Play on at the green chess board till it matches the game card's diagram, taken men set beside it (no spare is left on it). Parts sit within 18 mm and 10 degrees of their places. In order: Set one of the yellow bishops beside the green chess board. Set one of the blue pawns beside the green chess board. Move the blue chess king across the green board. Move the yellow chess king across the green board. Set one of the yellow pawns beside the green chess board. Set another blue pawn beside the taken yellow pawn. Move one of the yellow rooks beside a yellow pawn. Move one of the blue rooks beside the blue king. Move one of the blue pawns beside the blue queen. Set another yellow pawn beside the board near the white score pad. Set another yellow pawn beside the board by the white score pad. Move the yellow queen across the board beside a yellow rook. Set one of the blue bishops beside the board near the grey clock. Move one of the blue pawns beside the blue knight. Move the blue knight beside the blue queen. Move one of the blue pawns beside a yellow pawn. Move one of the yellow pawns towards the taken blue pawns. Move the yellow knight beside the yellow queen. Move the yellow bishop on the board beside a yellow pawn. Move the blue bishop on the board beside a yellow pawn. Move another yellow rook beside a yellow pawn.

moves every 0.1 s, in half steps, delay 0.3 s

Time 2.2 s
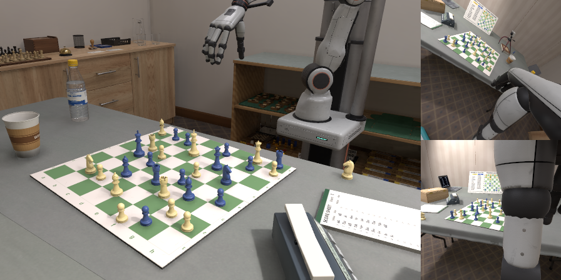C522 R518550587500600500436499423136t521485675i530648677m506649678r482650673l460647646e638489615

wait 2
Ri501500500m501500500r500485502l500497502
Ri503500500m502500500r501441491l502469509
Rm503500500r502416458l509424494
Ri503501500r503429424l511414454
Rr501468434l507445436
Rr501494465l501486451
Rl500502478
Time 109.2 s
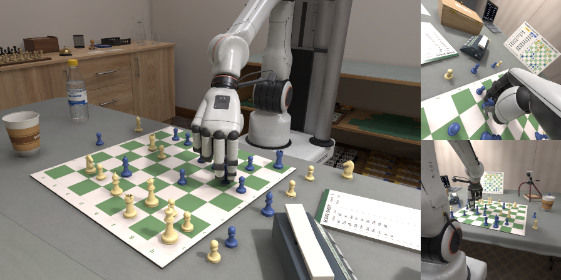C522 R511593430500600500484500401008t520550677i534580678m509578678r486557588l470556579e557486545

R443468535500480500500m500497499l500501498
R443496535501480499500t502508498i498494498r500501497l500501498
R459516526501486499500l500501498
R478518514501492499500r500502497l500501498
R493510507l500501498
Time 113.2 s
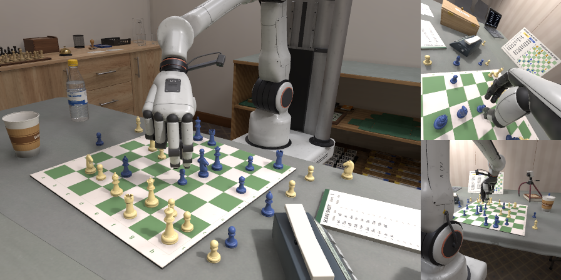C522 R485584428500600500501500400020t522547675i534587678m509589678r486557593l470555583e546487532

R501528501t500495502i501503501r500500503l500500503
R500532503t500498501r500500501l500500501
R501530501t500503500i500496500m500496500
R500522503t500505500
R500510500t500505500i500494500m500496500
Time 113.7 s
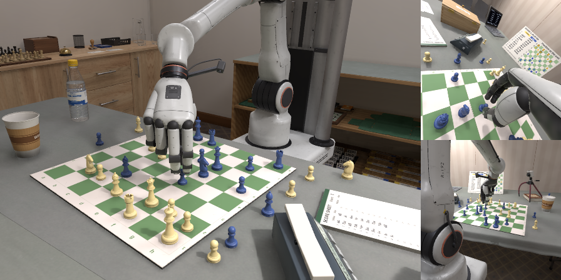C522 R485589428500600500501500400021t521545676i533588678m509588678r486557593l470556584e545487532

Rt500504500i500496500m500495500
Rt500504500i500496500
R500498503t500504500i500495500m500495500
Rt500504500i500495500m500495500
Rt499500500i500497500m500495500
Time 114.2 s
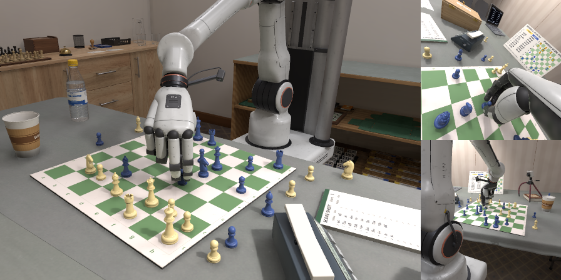C522 R485593428500600500501500400010t522551677i534581678m509582678r486557594l470555584e544487530

Rt500502499m500500499
Rt500507498i499498499m500499499r500501497l500500498
Rm500500499r500500496l501500496
R501490501m500498499r500500496l501501496
R500474503i500497499m500497499r500500496l501501496
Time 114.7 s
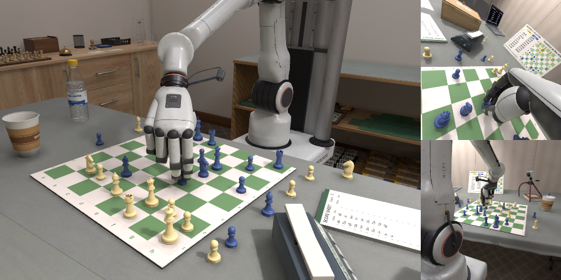C522 R485593428500600500501500400005t521552677i534578678m509579678r486557594l470555584e544487530

R494456508t501505499r500500496l501501497
R482440516r500501496l500501497
R464446532r500501496l500501497
R448460549t501506498i499496499m499496498l500501497
R439482557t501507498r500501497l500501497
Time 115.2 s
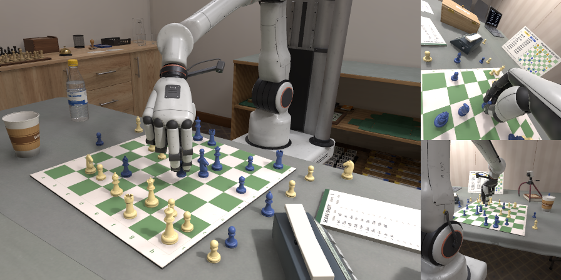C522 R484586429500600500501500400003t521554677i534578678m509579678r486557587l470557578e545487532

R439498555i499495499m499495498r499501497l500501497
R452512545t500507498m500496499r499501497
R469518531
R482516516r500502498l500501499
R493508507
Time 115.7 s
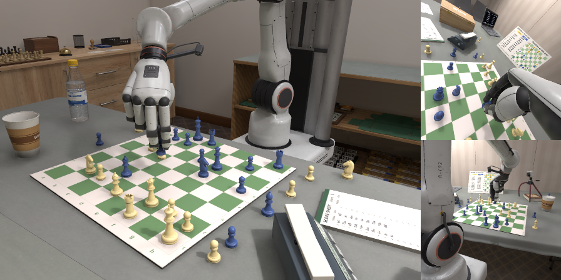C522 R469580442500600499501499400001t522555676i534577679m508578678r486559582l469558574e545487534

hold
hold
hold
R503516503
R503534503
R503542503
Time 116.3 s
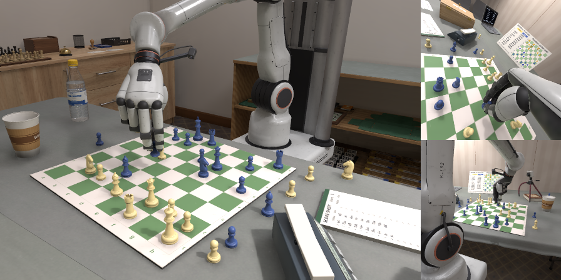C522 R466582446500600500501500400001t521555677i534577679m509578678r486560580l469560572e542487533

R500542503
R501530501
R501516501i499497498r500501499
Rt501503499i499500499m500500499r500499502l501499502
Rt500496500i501509501m500506500r500499505l501497507
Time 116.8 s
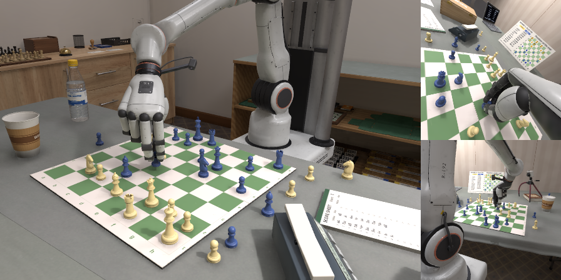C522 R466591446500600500501500400001t521555677i534577679m509578678r486560580l469560572e540488532

Rt500491500i501510501m500510500r500499509l501498508
Rt500490500i501511500m500509500r500498507l500498505
Ri499505499r500499503l500500502
Rr500500503l500500502
Rr500500503
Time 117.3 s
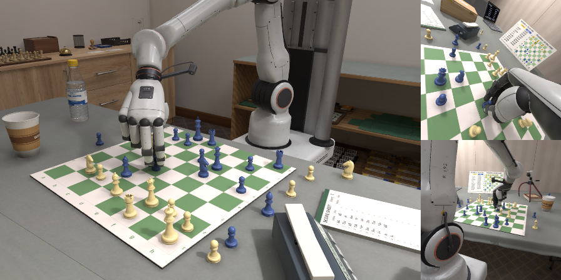C522 R466593446500600500501500400011t521551676i535584679m509583678r486559585l469557578e539488532

Rl501500502
R501496501r500500503l501500502
R500482503r500499502
R500466508r500499502l500499502
R501456526500504500500
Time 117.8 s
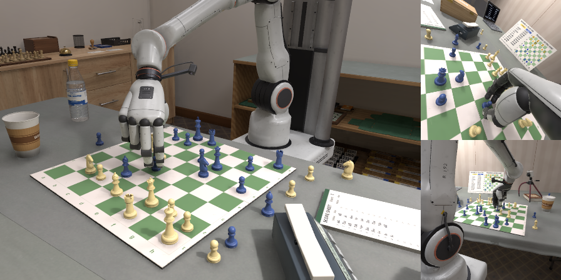C522 R466593446500600500501500400023t521545676i534588678m509589678r486558591l469557582e539488532

R503458546500508500500l501499501
R505474560499508499500
R504490564500508500500
R504500553501508499500
R504502537
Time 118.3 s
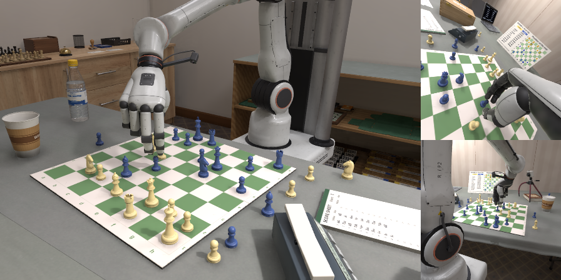C522 R466585451500600500498500400023t522545676i534589678m509589678r486557594l469556584e545487536

R500502518
R500500506503500500500
hold
hold
R501512501
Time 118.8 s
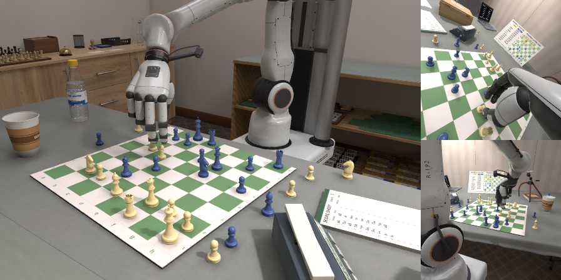C522 R467584463500600499493499400023t522545676i534588678m509589678r486557594l470555585e552486540

R501526501
R501534501
R501534499t500502500i500498500m500498500
R500528500t500504500i500496500m500496500
R501518501i500495500m500496500
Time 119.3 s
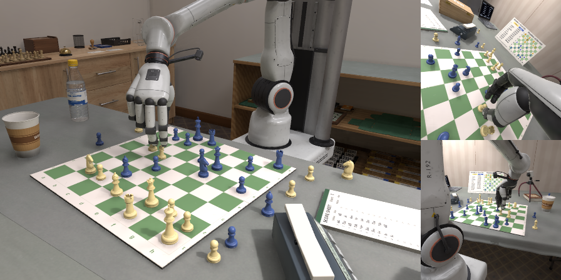C522 R467587463500600500493500400023t521545676i534589678m509589678r486557594l470555585e551486540

R501506501t500504500i500495500m500496500
Rt500503500i500495500m500496500
Rt500503500i500495500m500496500
Rt500503500i500495500m500496500
Rt499503500i500495500m500496500
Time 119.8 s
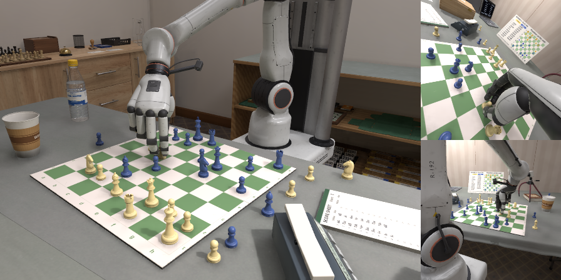C522 R467593463500600500493500400014t522549676i534583678m509584678r486557594l470555585e548486539

Rt499504500i500495500m500496500
Rt500499500i500495500m500499500
Rt501503499i499499499m500499499r500500499l500500499
R499498501t501507497i499498498m500497498r500500496l500500496
R499484501t501507498i499500499m500498499l501500496
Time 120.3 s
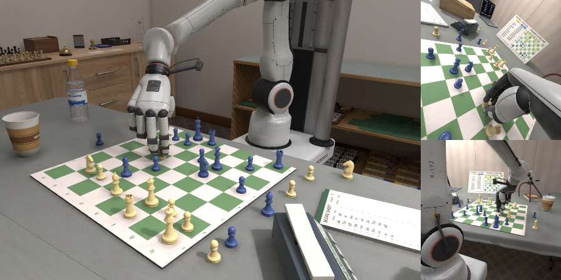C522 R467593463500600500493500400004t521552677i534576678m509579678r486557594l470555585e549486539

R497466503t500505499r500500496l501501496
R483450508i499498499r500500496l501501496
R464444511i499497499m500497499r500500496
R440454516t500505499r500501496l500501497
R425474521t500506498i499497499r499501496l500501497
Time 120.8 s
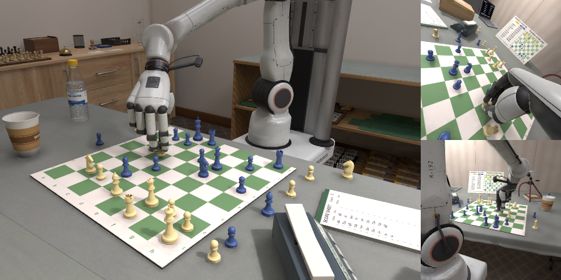C522 R467589463500600500493500400003t522554676i534577678m509579678r486557590l470556580e550486539

R415488525i499496499m500496498r499501496l500501497
R414498523r499501497l500501497
R418504522t500506498r500501497
R429508520r500502498l500501498
R448512517
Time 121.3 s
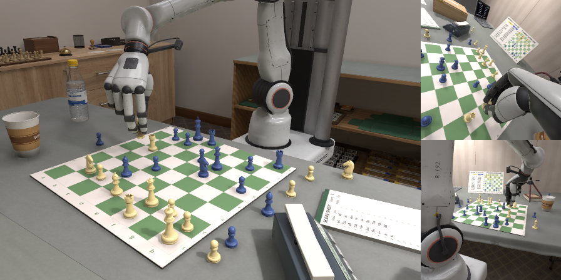C522 R450579468500600500493500400002t522554676i533576678m509579678r486558583l470558575e540487536

R468516510
R486510505r499502499
hold
hold
R503498500
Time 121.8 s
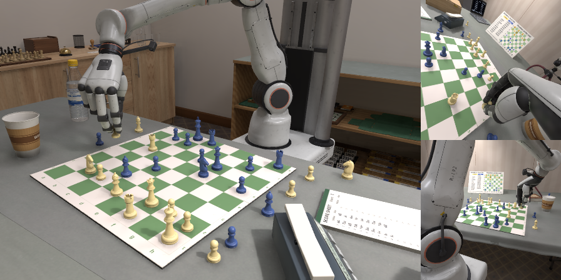C522 R433582473501600500493500400002t522553676i533576678m509578678r486559580l469559572e526491534

hold
hold
hold
R503500500
hold
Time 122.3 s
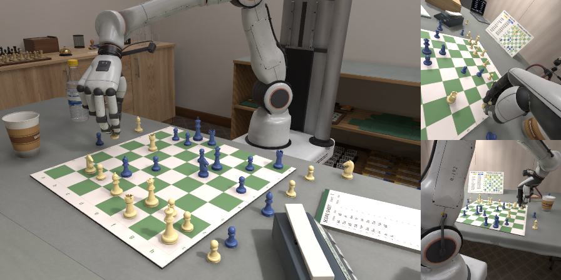C522 R433583473500600500493500400002t522553676i533576678m509578678r485561580l469559572e526491534

R501498499
hold
hold
R503516503
R504534502
R503542500
